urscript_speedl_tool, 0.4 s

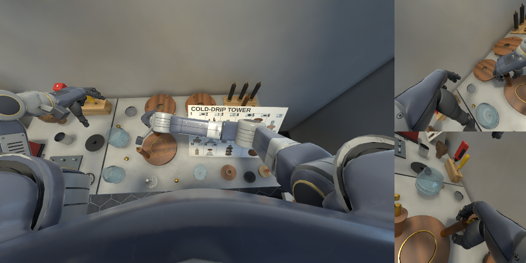R -221 643 309, -4 100 6, -74 -7 67, 33, tips 15 23 125, 24 71 125, 6 70 125, -10 40 66, -22 39 59. L -387 453 289, 1 100 6, -22 6 -97, 96, tips 15 12 123, 24 -105 124, 6 -106 125, -10 -40 72, -22 -38 67. Base. Head -3 66. Camera 766, 0 91 41, 100 0 0

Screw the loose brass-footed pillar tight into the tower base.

speedl(in_tool([0.000, 0.002, -0.033, 0.00, 0.00, 0.00]), a=5) # right
rq_move(166) # right
set_thumb([0.000, 0.000, 0.000]) # right
set_index([0.000, 0.000, 0.000]) # right
set_middle([0.000, 0.000, 0.000]) # right
set_ring([0.000, 0.000, 0.000]) # right
set_little([0.000, 0.000, 0.000]) # right
speedl(in_tool([0.000, 0.000, 0.000, 0.00, 0.00, 0.00]), a=5) # left
rq_move(36) # left
set_thumb([0.000, -0.029, 0.002]) # left
set_index([0.002, 0.038, 0.003]) # left
set_middle([0.000, 0.030, 0.000]) # left
set_ring([0.002, -0.003, -0.008]) # left
set_little([0.002, 0.000, -0.004]) # left
set_base([0.000, 0.000, 0.000])
set_head([0.00, 0.00])
